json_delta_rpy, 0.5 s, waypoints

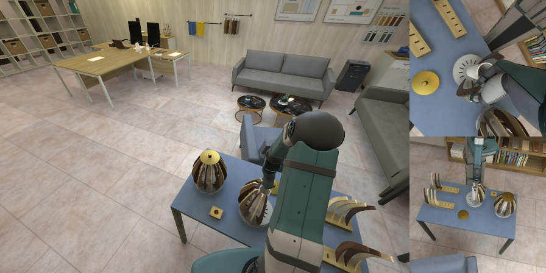R 492 -189 1068, 58 -14 -80, -78 19 -60, 5, tips 15 30 125, 16 61 126, 5 40 64. Base. Camera 24 168 1820, 75 -4 -66, -6 -100 0

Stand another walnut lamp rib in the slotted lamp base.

{"arm": {"position": {"x": -10.0, "y": 0.6, "z": 20.0}, "rotation": {"roll": 0.0, "pitch": 0.0, "yaw": -0.5}, "grip": 0.18, "thumb": {"thumb_x": -0.1, "thumb_y": -6.5, "thumb_z": -0.1}, "index": {"index_x": 0.0, "index_y": 7.9, "index_z": -0.2}, "middle": {"middle_x": 1.0, "middle_y": 2.0, "middle_z": 7.1}}}
